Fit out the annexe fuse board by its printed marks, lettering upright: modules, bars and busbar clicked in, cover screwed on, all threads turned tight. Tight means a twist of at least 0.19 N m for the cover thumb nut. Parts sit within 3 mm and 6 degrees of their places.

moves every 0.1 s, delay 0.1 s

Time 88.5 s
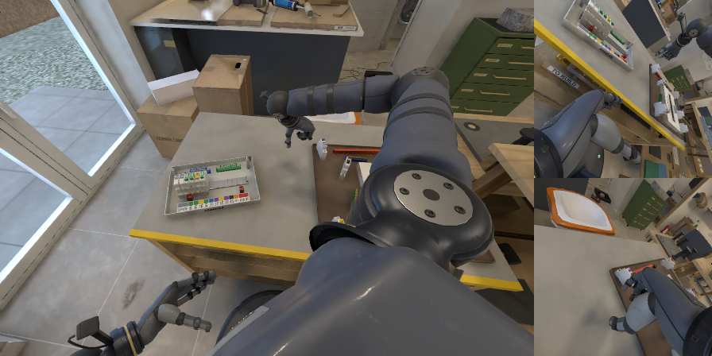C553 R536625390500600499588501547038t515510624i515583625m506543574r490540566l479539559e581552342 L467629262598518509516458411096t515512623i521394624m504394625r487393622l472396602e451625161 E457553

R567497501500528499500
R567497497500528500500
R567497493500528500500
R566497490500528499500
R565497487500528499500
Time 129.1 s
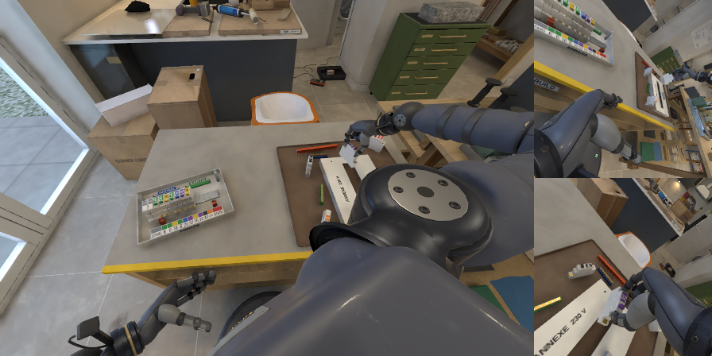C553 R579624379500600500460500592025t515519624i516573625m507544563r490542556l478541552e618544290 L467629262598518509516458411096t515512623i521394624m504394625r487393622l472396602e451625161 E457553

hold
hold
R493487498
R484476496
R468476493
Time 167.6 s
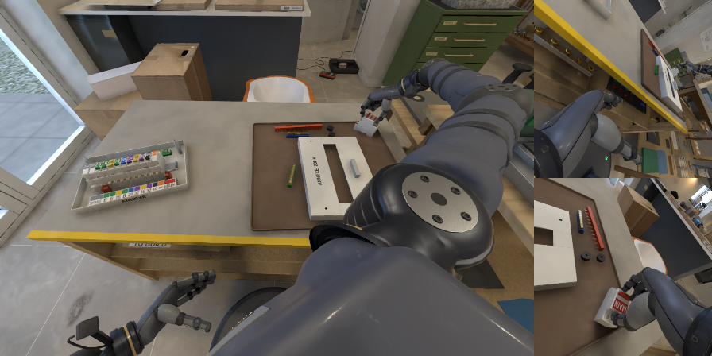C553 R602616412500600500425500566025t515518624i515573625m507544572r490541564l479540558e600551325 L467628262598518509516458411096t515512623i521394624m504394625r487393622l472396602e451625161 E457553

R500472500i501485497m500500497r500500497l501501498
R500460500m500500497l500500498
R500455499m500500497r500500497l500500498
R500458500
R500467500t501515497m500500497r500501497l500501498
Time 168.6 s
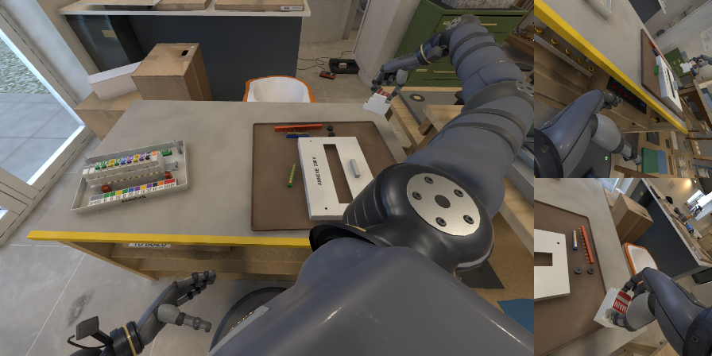C553 R602591412500600500425500566025t515519624i515573625m507544563r490541557l478541552e601550324 L467628262598518509516458411096t515512623i521394624m504394625r487393622l472396602e451625161 E457553

hold
B500500504
B500500514
B500500529
R497499500 B500500544
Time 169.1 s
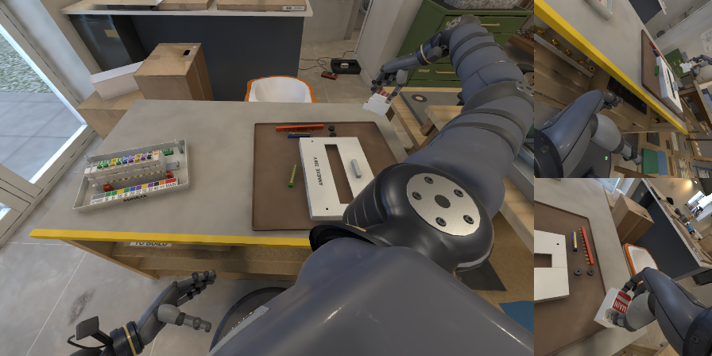C553 R602592412500600500425500566025t515519624i515573625m507545563r490542556l478542551e600550325 L467628262598518509516458411096t515512623i521394624m504394625r487393622l472396602e451625161 E457553

B500500556
R497499500 L499500499 B500500564
B500500569
R499498500 B500500570
B500500568
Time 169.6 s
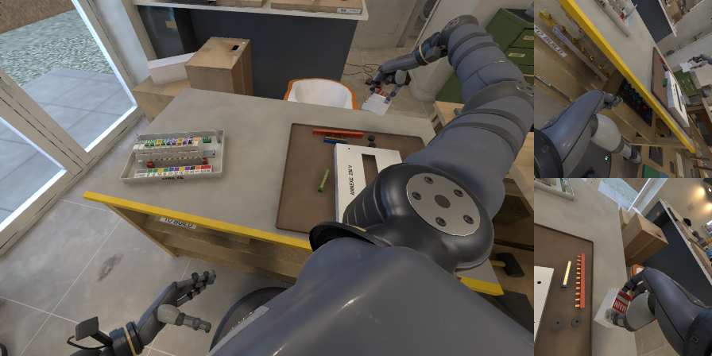C553 R601592412500600500425500566025t515519624i515573625m507545563r490542556l478542551e598550326 L467628262598518509516458411096t515512623i521394624m504394625r487393622l472396602e452625160 E457553

R500499500 B500500563
B500500554
R501499499 B500500543
B500500529
R502499499 B500500514
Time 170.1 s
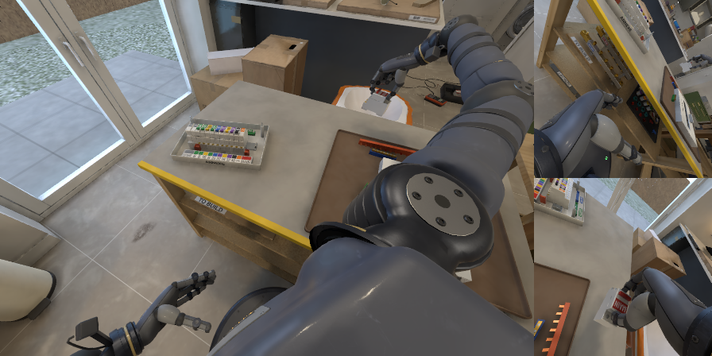C553 R601591413500600500425500566025t515519624i515573625m507545563r490542556l478542551e601549325 L467628262598518509516458411096t515512623i521394624m504394625r487393622l472396602e451625161 E457553

R503499498
hold
L500500500
hold
hold
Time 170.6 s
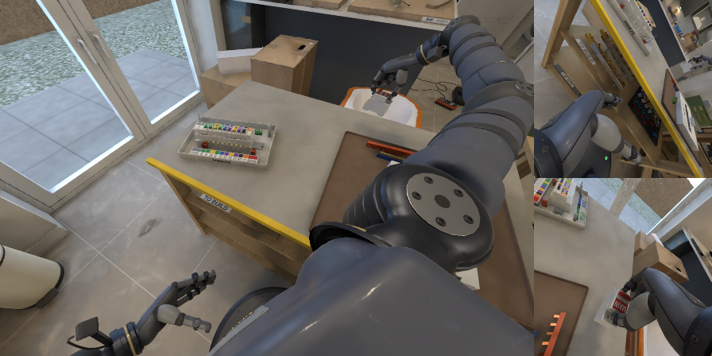C553 R602591412500600500425500566025t515519624i515573625m507545563r490542556l478542551e601550324 L467628262598518509516458411096t515512623i521394624m504394625r487393622l472396602e450625161 E457553

hold
R493488496500496500500t499515497r499501499
R484479492500491500500
R470483486500484500500
R456493480500476500500
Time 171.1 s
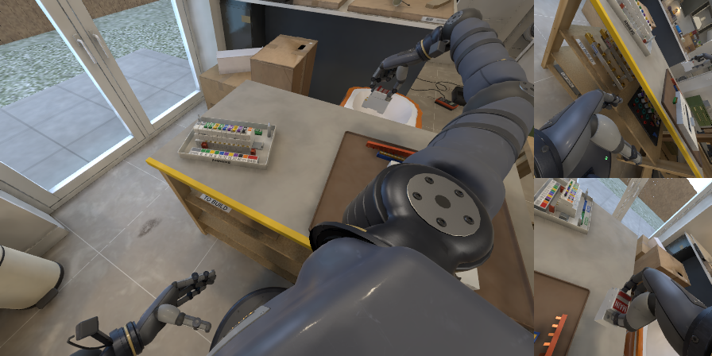C553 R598587411500600500421500561025t514519624i515573625m507545562r490543556l478542551e602549323 L467628262598518509516458411096t515512623i521394624m504394625r487393622l472396602e450625161 E457553

R446500477500470500500t502515498
R441503477500468500500
R439505478499467500500
R438506480499466500500
R437507482499465501500
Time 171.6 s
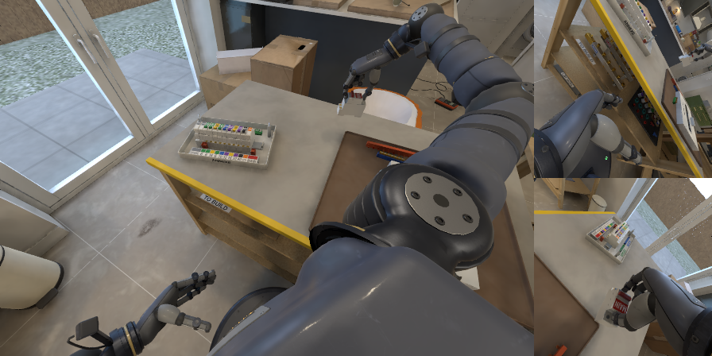C553 R566587398501600500400501504025t514519625i515573625m507545563r490543555l478542551e600549326 L467628262598518509516458411096t515512623i521394624m504394625r487393622l472396602e450625161 E457553

R438508483499465501500
R438510486500465500500
R438511488500465500500
R437511490499465500500e455498532 Le500500500
R437511492499465500500e448498532
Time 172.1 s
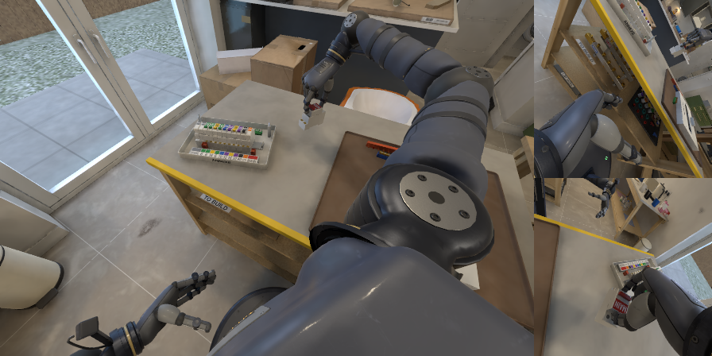C553 R532593391501600500419501441025t514519625i515573625m507545562r490543555l478542551e582549341 L467628262598518509516458411096t515512623i521394624m504394625r487393622l472396602e451625161 E457553

R437511495500465501500e440500530
R439513497500466500500e434502526
R447516499500470500500e436503519
R456520500500475500500
R472522500500483500500
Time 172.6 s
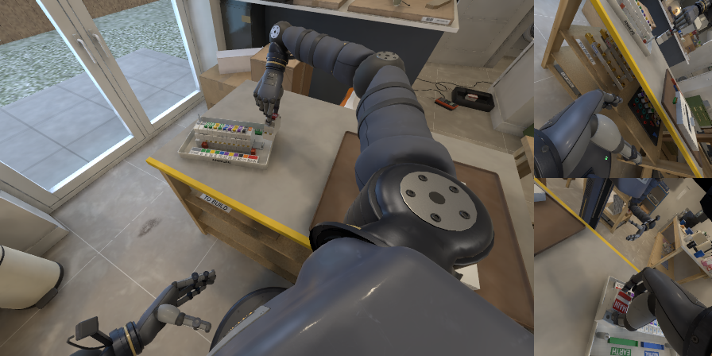C553 R502600389500600500465500406025t514519625i515573625m507545563r490543555l478542551e555549352 L467628262598518509516458411096t515512623i521394624m504394625r487393622l472396602e451625161 E457553

R485521500501491500500
R495512500
R499503500500499501500
hold
hold
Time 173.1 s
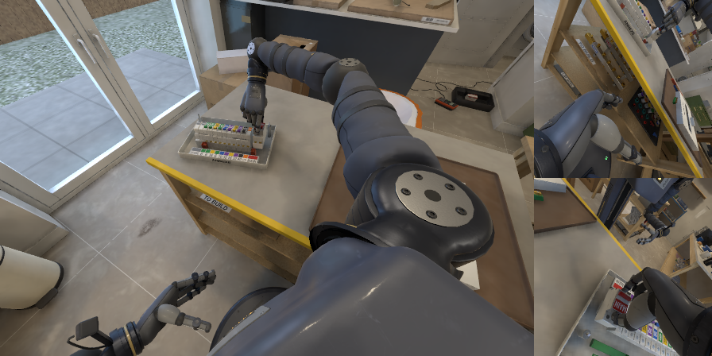C553 R494608389500600500482500402025t514519625i515573625m507545562r490543555l478542551e542553354 L467628262598518509516458411096t515512623i521394624m504394625r487393622l472396602e451625161 E457553

hold
hold
R497501501501501500500
R494504502502502500500
R494507502t502515497
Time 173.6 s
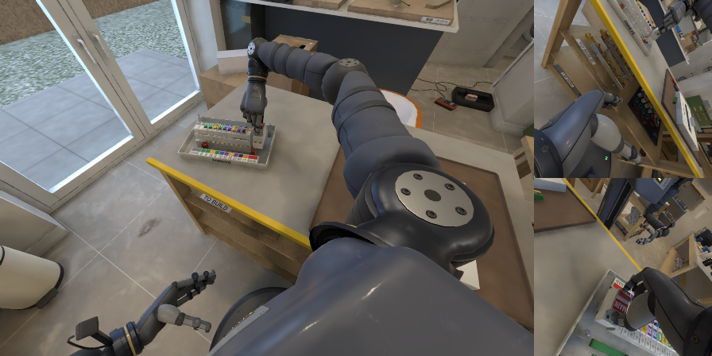C553 R493609389500600501481501402025t514519625i515573625m507545562r490543555l478542551e541553354 L467628262598518509516458411096t515512623i521394624m504394625r487393622l472396602e450625161 E457553

R496509501
R497509500
R499508500
R500508500
R500508499
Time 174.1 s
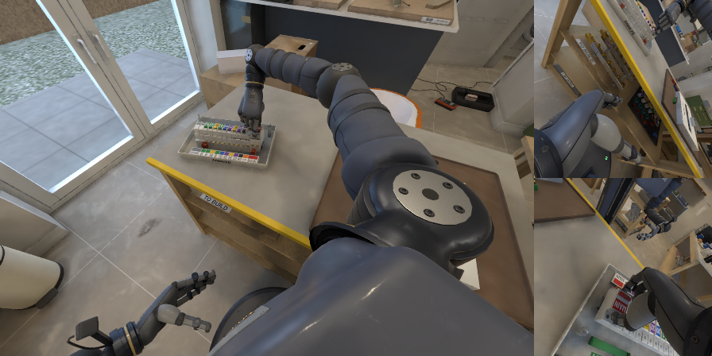C553 R491614390500600502480502402025t515519625i515573625m507545562r490543555l478542551e539555354 L467628262598518509516458411096t515512623i521394624m504394625r487393622l472396602e451625161 E457553

R500511500
R500516500
R500519500500500500500
R501519501
R501518502
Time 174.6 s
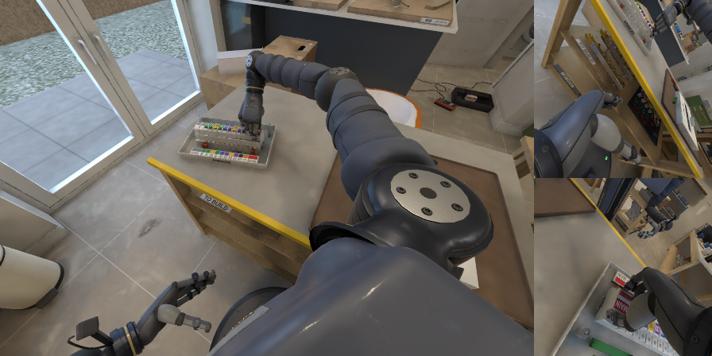C553 R491617390499600502480502402026t515518624i515572625m507545562r490543555l478542551e539557355 L467628263598518509516459410096t515512623i521394624m504394625r487393622l472396602e450625162 E457553

R501517502
R501510502
R501503502t501512498i502490498
R501501502t500504500i500496500
R501499501t500498500i500499500
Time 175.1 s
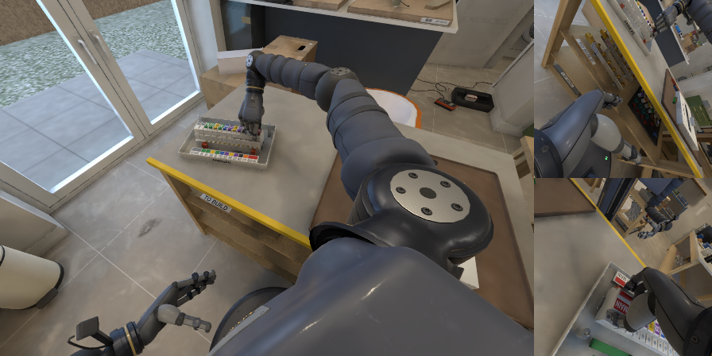C553 R491616390499600502480502402026t515518624i515573625m507545562r490543555l478542551e539557354 L467628262598518509516458411096t515512623i521394624m504394625r487393622l472396602e451625162 E457553

Rt500497500i500501500
Rt500496500i500502500
Rt500495500i500503500
Rt500495500i500508500m500499505r500498504l501498503
Rm500499506r500499503l500499503
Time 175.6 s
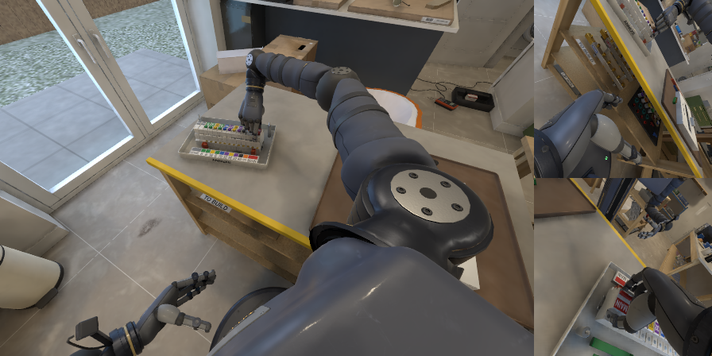C553 R491616390499600502480502402033t515513624i515577625m507545563r490543556l478542551e540557354 L467628262598518509516458411096t515512623i521394624m504394625r487393622l472396602e451625161 E457553

Rm500500506r500498506l501498506
R500497500m500500506l500499503
R500486500m500500505e500491502
R502473500500502500500m500500504r500500502l500500502e508485500
R514464500500510500500r500500502e524484500
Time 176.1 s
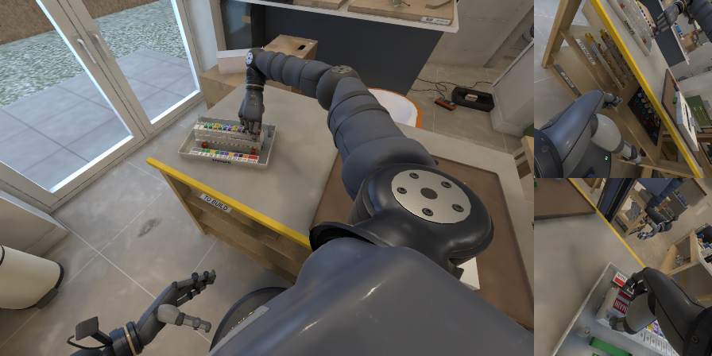C553 R491614390499600502480502402038t515510624i515583625m507544572r490540562l478540556e540555354 L467628262598518509516458411096t515512623i521394624m504394625r487393622l472396602e451625161 E457553

R528461500500519500500r500500502
R541466501500529500500r500500502l501500502
R550474501499536500500r500500502
R553478501499539500500
R553480500499539501500
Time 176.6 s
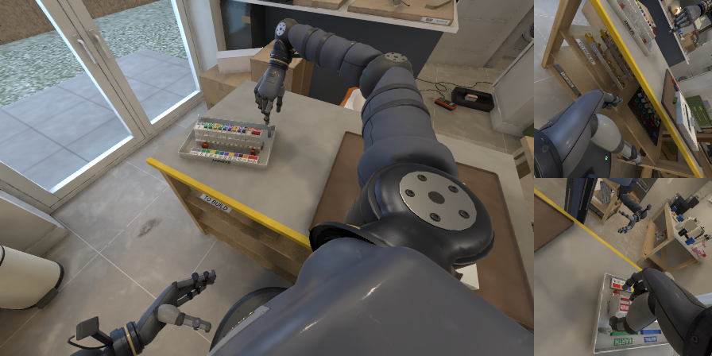C553 R511595390501600502436502424038t515510624i515583625m507544574r490540566l479539559e572549346 L467629262598518509516458411096t515512623i521394624m504394625r487393622l472396602e451625161 E457553

R552482500499538501500
R551485501499537500500
R545489501500533500500
R536493500500526500500
R520496500500515500500
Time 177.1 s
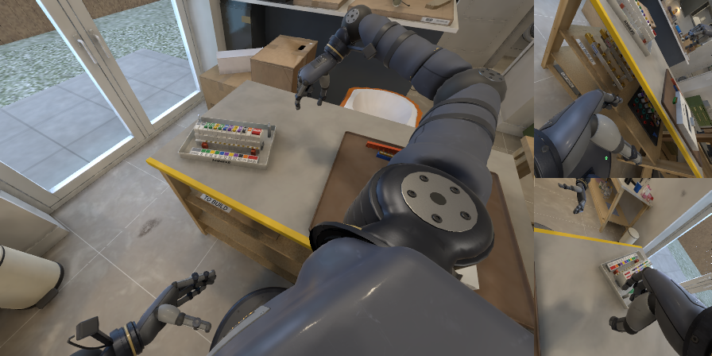C553 R538587391500600500402500481038t515510624i515583625m507544574r490540566l479540559e597549329 L467629262598518509516458411096t515512623i521394624m504394625r487393622l472396602e450625161 E457553

R506499500
hold
hold
B500500501
B500500510
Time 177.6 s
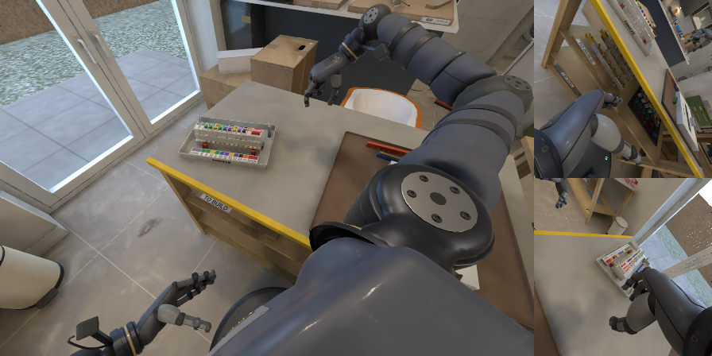C553 R541586390500600500401500489038t515510624i515583625m507544574r490540566l479540559e599549327 L467629262598518509516458411096t515512623i521394624m504394625r487393622l472396602e451625161 E457553

B500500525
R498500501 B500500543
B500500556
R498500500 L499500499 B500500563
B500500563
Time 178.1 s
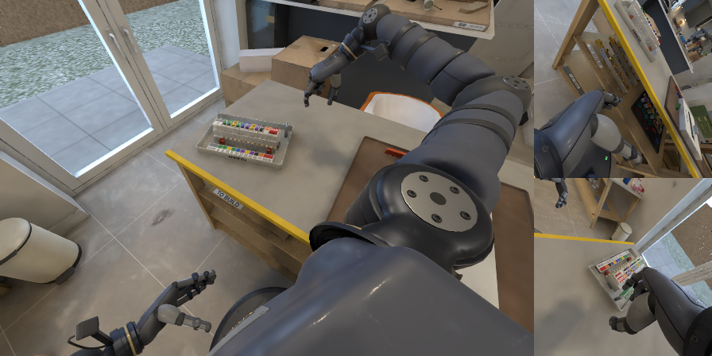C553 R541586391500600500401500489038t515510624i515583625m507544574r490540566l479540559e596549330 L467629262598518509516458411096t515512623i521394624m504394625r487393622l472396602e452625160 E457553

B500500557
L500500500 B500500547
B500500533
B500500515
R502499499 L501500501 B506500502
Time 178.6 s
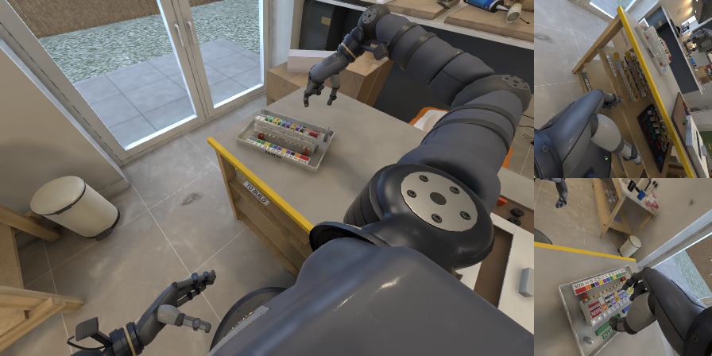C553 R541586391501600500401501489038t515510624i515584625m507544574r490540566l479540559e598549328 L467629262598518509516458411096t515512623i521394624m504394625r487393622l472396602e451625161 E457553

B518500498
B532500499
L497501502 B544500500
B553500501
R499501501 B558500501
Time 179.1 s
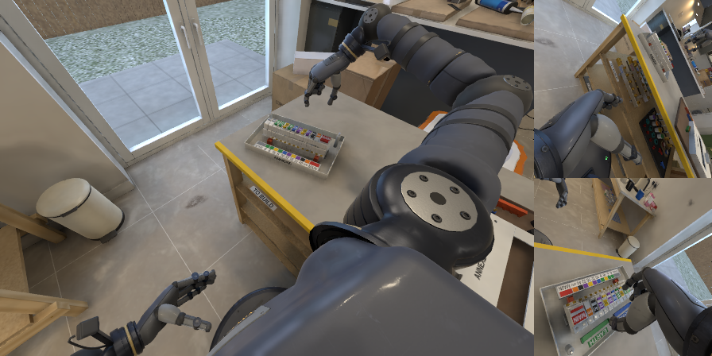C553 R541586391500600500401500489038t515510624i515584625m507544574r490540566l479540559e598549328 L467628262598518509516458410096t515512623i521394624m504394625r487393622l472396602e450625162 E457553

B558500501
B554500500
B547500500
B536500500
B523500500
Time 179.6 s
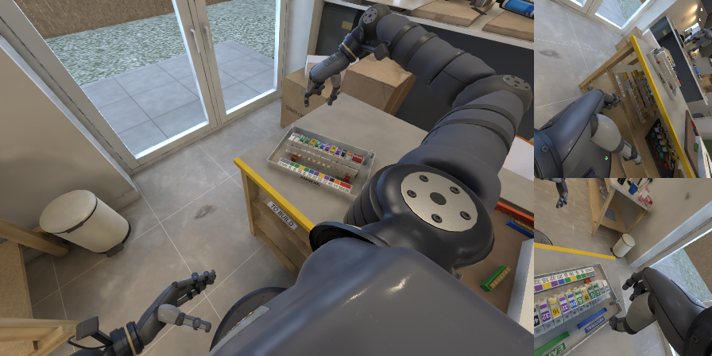C553 R541586390501600500401501489038t515510624i515584625m507544574r490540566l479540559e598549328 L467629262598518509516458411096t515512623i521394624m504394625r487393622l472396602e450625162 E457553

hold
B501500494
B499500484
B499500472
R501501501 B500500462
